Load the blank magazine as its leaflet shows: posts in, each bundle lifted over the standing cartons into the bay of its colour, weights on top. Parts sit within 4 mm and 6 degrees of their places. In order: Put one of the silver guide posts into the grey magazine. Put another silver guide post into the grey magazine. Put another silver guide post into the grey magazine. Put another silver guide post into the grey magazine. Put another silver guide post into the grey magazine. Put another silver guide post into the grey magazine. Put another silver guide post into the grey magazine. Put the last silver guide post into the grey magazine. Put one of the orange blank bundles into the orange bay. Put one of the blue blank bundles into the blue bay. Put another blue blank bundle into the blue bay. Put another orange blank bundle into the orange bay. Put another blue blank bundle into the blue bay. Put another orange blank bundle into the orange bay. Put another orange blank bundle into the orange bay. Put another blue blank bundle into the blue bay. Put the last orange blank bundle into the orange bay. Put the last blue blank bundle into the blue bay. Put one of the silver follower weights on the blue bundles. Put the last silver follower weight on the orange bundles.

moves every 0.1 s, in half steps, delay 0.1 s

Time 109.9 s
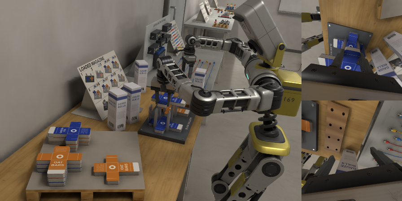C523 R568646709500600500477500597109e640598715 L526644582506598520404500529044e556606510

L501512498
hold
L500500500
hold
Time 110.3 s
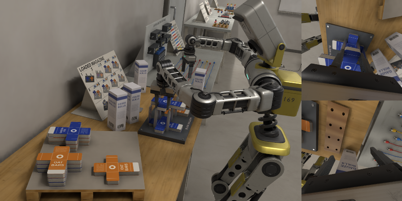C523 R568646709500600500477500597109e640598715 L526648582506598519404500529044e556607509

L500500500
L500510500
L499524502
L498536499
L500544500
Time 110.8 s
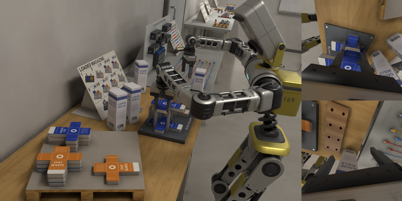C523 R568646709500600500477500597109e640598715 L526652583506598519404500529044e556609509

L500556500
L500566500
L500568500
L500560500
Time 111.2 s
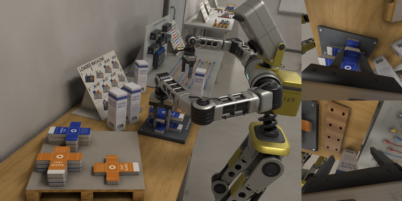C523 R568646709500600500477500597109e640598715 L526665582506598519404500529044e557614509

L500546500
L502530501
L502514501
L500502500
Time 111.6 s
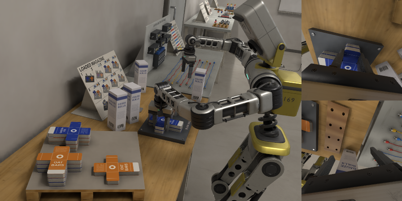C523 R568646709500600500477500597109e640598715 L526674583506598520404500530044e558619509

hold
hold
L500502500500500500512
hold
L500500500
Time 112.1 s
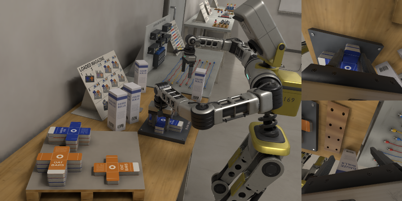C523 R568646709500600500477500597109e640598715 L526674583506598519404500530056e558619509

hold
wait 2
L500484500
L499468497
L496452488498504499500
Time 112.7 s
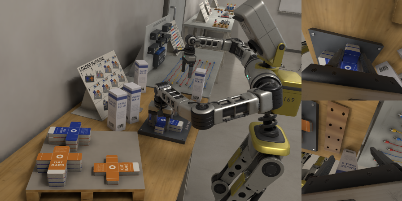C523 R568646709500600500477500597109e640598715 L526673583506598520404500530056e558619509

L493448474497508501525
L485458450493518503500
L479474426491526503500
L473482410491530503500
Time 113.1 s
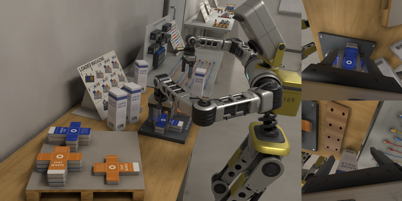C523 R568646709500600500477500597109e640598715 L524663576506598516407500536081e558614506

L471484402489534505500
L469484401488534507500
L468486400488534507500e518474462
L468486400490536508500e521478461
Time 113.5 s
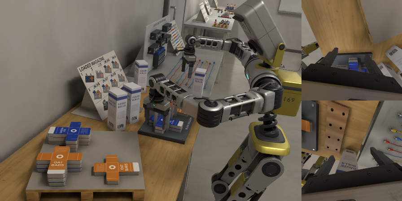C523 R568646709500600500477500597109e640598715 L517659556505600508418500558081e561610497

L468484400492536509500
L468484400491534511500
L467484401491534511500
L468486403491536511500
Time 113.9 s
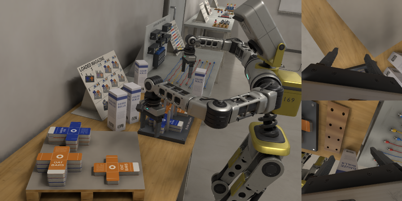C523 R568646709500600500477500597109e640598715 L510656534499600500436500577081e567606489

L467486401492536512500
L467484401493534510500
L467484404495534511500
L468486410495534511500
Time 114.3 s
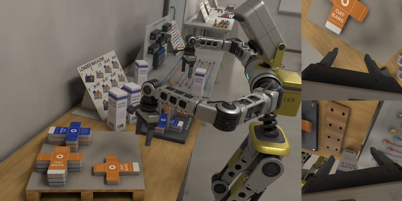C523 R568646709500600500477500597109e640598715 L503652512491599496459500591081e572604482

L471488416495530511500
L476500431498524511500
L482514447499520509500
L489528469499512504500
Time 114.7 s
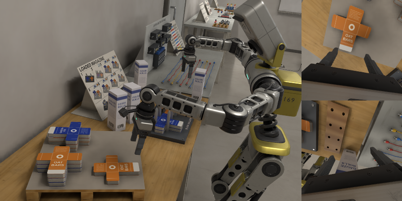C523 R568646709500600500477500597109e640598715 L497650494482598497480500598081e576604478

L494538487499506502500
L498536496
L499526497
L500514500
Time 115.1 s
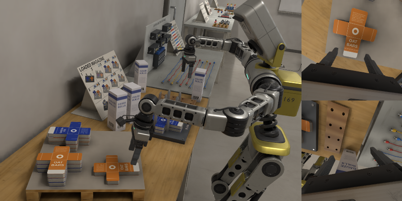C523 R568646709500600500477500597109e640598715 L495657490480598497487500599081e577606477

hold
hold
hold
L500512500
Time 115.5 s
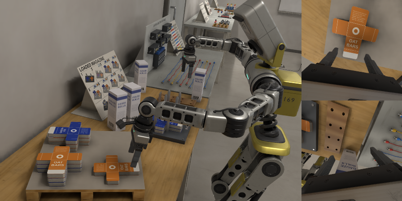C523 R568646709500600500477500597109e640598715 L495659490480598497487500599081e577607477

L500526500
L500540500
L502544501500498500500
L502538501
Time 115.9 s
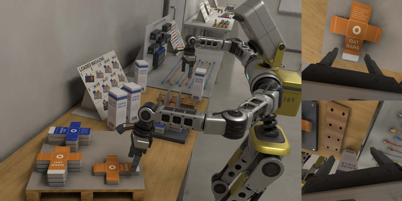C523 R568646709500600500477500597109e640598715 L495666490480598497486500599081e577609477

L500526500
L500512500
L500504500
hold
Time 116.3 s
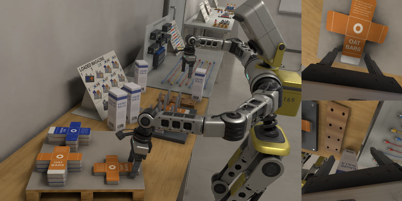C523 R568646709500600500477500597109e640598715 L495670490480598497486500599081e577610477

L500500500500500500460
hold
hold
hold
hold
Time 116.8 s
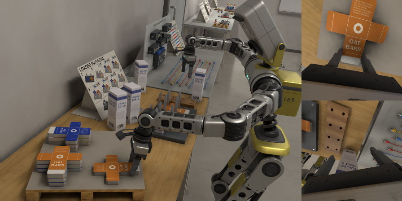C523 R568646709500600500477500597109e640598715 L495670490480598497486500599055e577611477

hold
L500484500
L502464504
L508442517500502500500
L515430536499504502500
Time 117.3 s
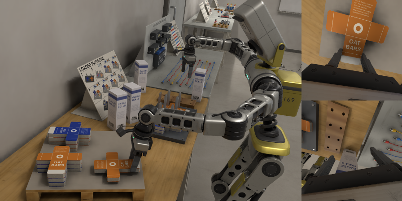C523 R568646709500600500477500597109e640598715 L496665490480598497486500599055e577609477

L524430559499506502500
L533436577500506500500e503474495
L538440585500508500500
L538442587500508500500
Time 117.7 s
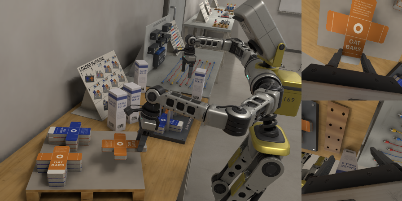C523 R568646709500600500477500597109e640598715 L502651504479598497490501600055e578605476

L539442590503508499500
L539442590503508499500
L539442590500508500500
L539446590500508500500
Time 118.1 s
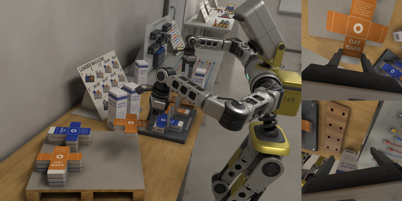C523 R568646709500600500477500597109e640598715 L510638523479598499496500600055e576601478

L539452593500508500500
L540462596500508500500
L542470600500508500500
L544476601502508501500e468480546
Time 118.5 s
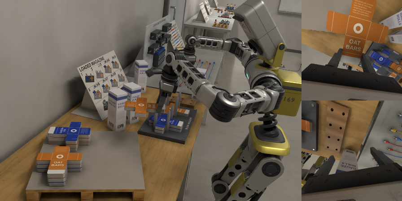C523 R568646709500600500477500597109e640598715 L519629544479598500502501600055e569597485

L546486602502510501500e468478553
L546494602500510500500
L544498601501508498500
L543500602500508500500
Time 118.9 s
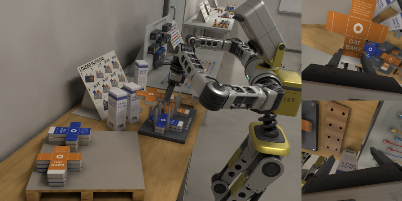C523 R568647709500600500477500597109e640598715 L529626566480598501509501600055e562593497

L546504602502508501500
L546508602502510501500
L544512601500510500500
L543514602500508500500
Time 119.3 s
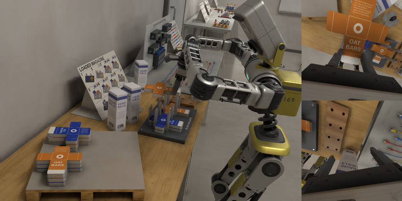C523 R568646709500600500477500597109e640598715 L539628588480598503515501599055e555591515

L544516601502508501500
L544518601502508501500
L544520601502508501500
L544520601502510501500
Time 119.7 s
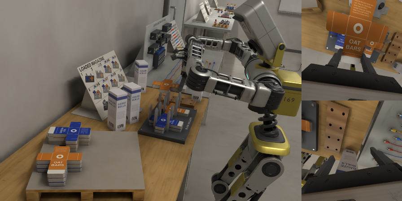C523 R568646709500600500477500597109e640598715 L549632611480598504521501598055e553591535

L543520598502510501500
L541522591502508501500
L533530574502506501500
L524536554500504500500
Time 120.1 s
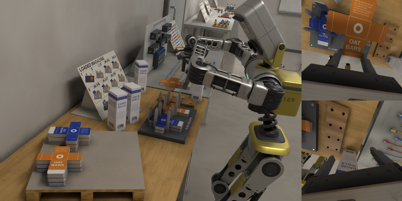C523 R568646709500600500477500597109e640598715 L558637631480598505527500596055e557592556

L514540530
L506538513502502501500
L501532503
L500524500
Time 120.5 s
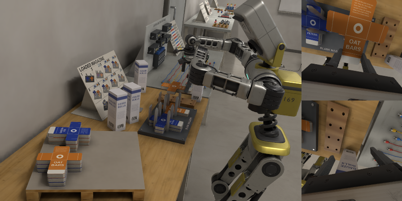C523 R568646709500600500477500597109e640598715 L561645637481598506529500596055e560596563

L500512500
L500504500
hold
hold
L500510500
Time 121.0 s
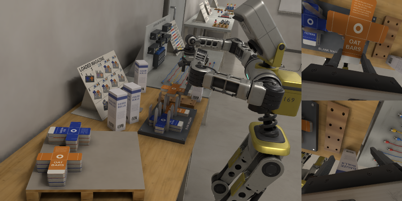C523 R568646709500600500477500597109e640598715 L561648637481598506529500596055e559598563

L500524500
L500536500
L500544500501500503500
L500556500
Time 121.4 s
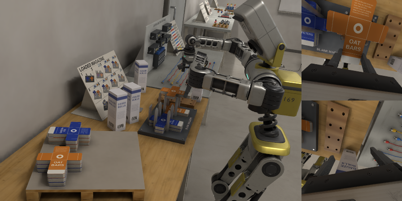C523 R568646709500600500477500597109e640598715 L561653637481598506529500596055e559600563

L500566500
L500566500
L500560500
L500546500
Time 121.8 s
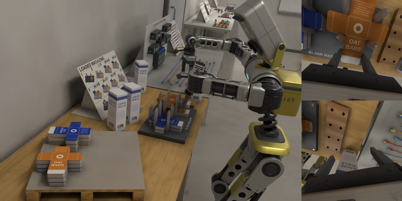C523 R568646709500600500477500597109e640598715 L561666637480598506529500596055e559607563

L500530500
L500514500
hold
hold
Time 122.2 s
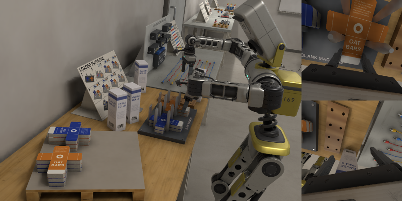C523 R568646709500600500477500597109e640598715 L561674637480598506529500596055e560610564

L500500500500500500511
hold
hold
hold
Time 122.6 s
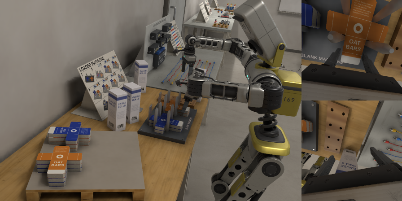C523 R568646709500600500477500597109e640598715 L561674637480598506529500596066e560610563

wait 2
R500488500 L500482500
R500472500 L501460498
R500452500 L508432488499500494500
R500440500 L515412477498500489500
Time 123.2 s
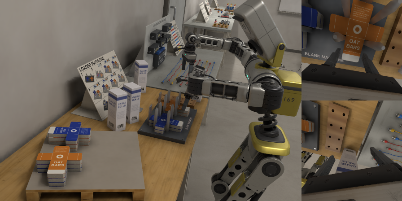C523 R568642709500600500477500597109e640597715 L561668637480598506529500596066e559608563

R498438499 L524404463494500484500
R500448500 L531406456493500481500
R500462500 L530416458493500481500e492474476
R500476500 L525432466494500484500
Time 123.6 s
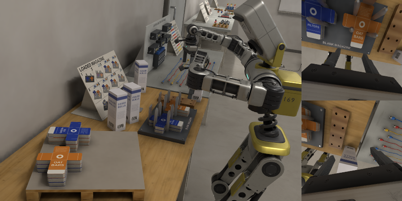C523 R568630709500600500477500597109e638594715 L567647629492600503529500596066e557599558

R500488500 L518452476496500488500
L511470483497500493500
R500500500 L505486492498500496500
hold
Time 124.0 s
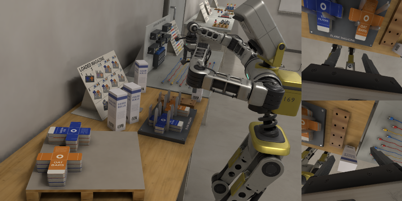C523 R568628709500600500477500597109e637593715 L570638624499600500529500596066e556596554

hold
hold
B500500502
B500500510
B500500522
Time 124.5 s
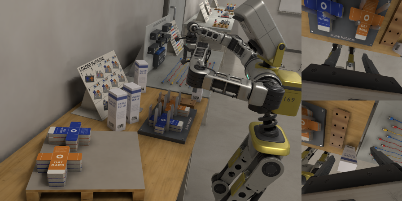C523 R568628709500600500477500597109e637593715 L570638624500600500529500596066e556595554

R498500499 B500500534
R497500498 B500500544
B500500553
L499500497500498500500 B500500561
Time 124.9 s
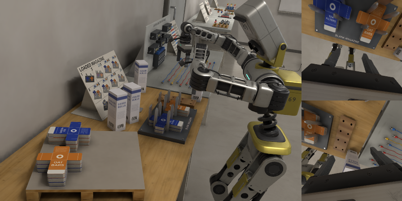C523 R556628700500600500468500595109e624593713 L567638616500600500520500598066e560595546

B500500567
R499500497 B500500572
B500500576
B500500578
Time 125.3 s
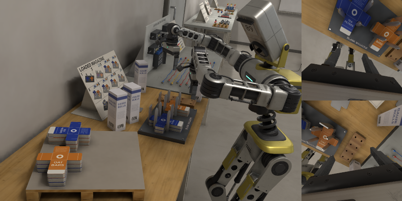C523 R535628679500600500450500586109e599593705 L562638599500600500499500600066e569595528

B500500577
B500500575
B500500572
B500500566
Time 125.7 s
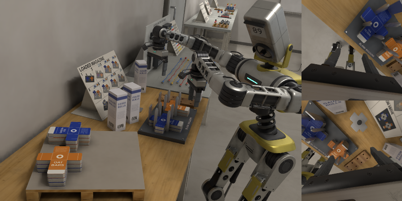C523 R516628649500600500431500572109e572593690 L561638578500600500476500597066e585595511

B500500559
B500500551
R501500503 L499498502 B500500541
B500500531
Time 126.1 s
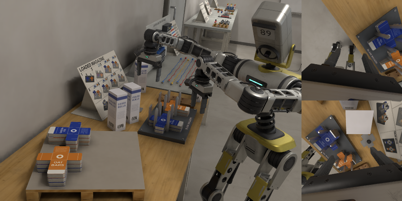C523 R506628624500600500419500558109e554593674 L564638562500600500458500591066e599595500

B500500520
B500500509
R501500503 L501500503500502500500
hold
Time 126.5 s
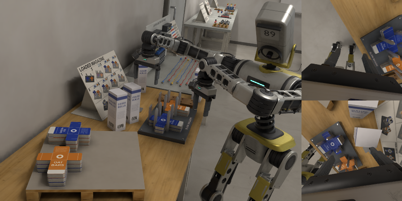C523 R504628614500600500415500552109e548593667 L565638556500600500452500588066e605595497

hold
hold
hold
B503500494
B509500482
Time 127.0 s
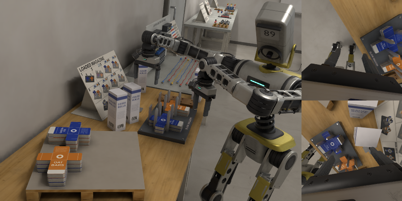C523 R504628615500600500415500553109e549593668 L566638556500600500453500588066e605595497

B517499468
R499502502 B524499455
B530499445
R499500502 L499500502 B534498437
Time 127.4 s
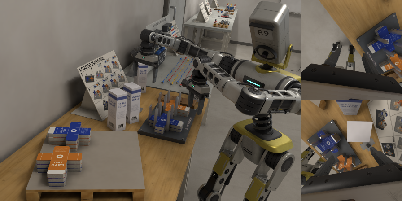C523 R502628624500600500420500560109e551594673 L558637561500600500461500592066e592595498

R499500502 B536498431
B538497427
B539497426
B538497428
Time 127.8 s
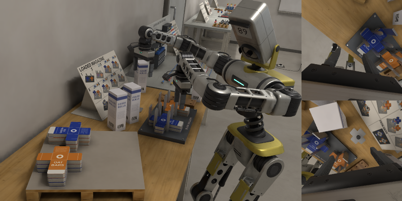C523 R499628646500600500434500575109e558594684 L541637572500600500481500598066e561595505

B534498433
B530498441
B526499451
B520500462
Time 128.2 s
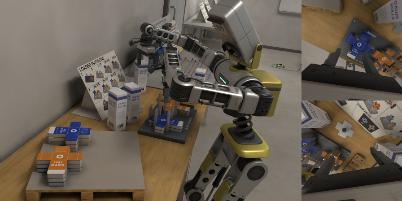C523 R502628669500600500451500587109e566594693 L527638588500600500501500600066e533595517

R499500497 B513500475
B506500489
R499498497 L501500498
hold
